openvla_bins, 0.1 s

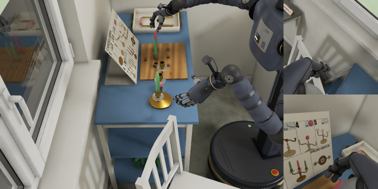R 80 -391 1890, -25 79 56, -53 -59 60, 33, tips 15 23 124, 24 71 126, 6 71 125, -10 40 66, -21 39 60. L 177 -27 1323, -36 -14 92, 61 -78 12, 96, tips 15 12 123, 21 -106 124, 4 -106 125, -13 -107 122, -28 -104 102. Base. Camera 1332, -6 -70 -72

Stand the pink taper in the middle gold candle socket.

128 118 143 128 133 133 87 128 128 128 128 128 128 128 128 128 128 128 128 128 128 128 128 128 128 128 128 128 255 128 128 128 128 128 128 128 128 128 128 128 128 128 128 128 128 128 128
